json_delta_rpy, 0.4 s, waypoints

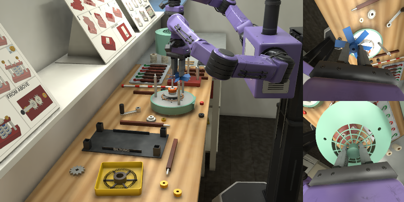R 470 -356 320, 0 0 -100, 79 -62 0, 35. L 453 104 222, 0 0 -100, 79 -62 -1, 27. Base. Camera 467 1473 704, 7 -91 -41, -100 -6 -3

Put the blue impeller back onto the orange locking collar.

{"right": {"position": {"x": 0.1, "y": -0.3, "z": 0.5}, "rotation": {"roll": 0.1, "pitch": 0.0, "yaw": 0.0}, "grip": 0.27}, "left": {"position": {"x": 27.2, "y": -109.6, "z": -7.9}, "rotation": {"roll": -0.2, "pitch": -0.3, "yaw": 0.0}, "grip": 0.00}}
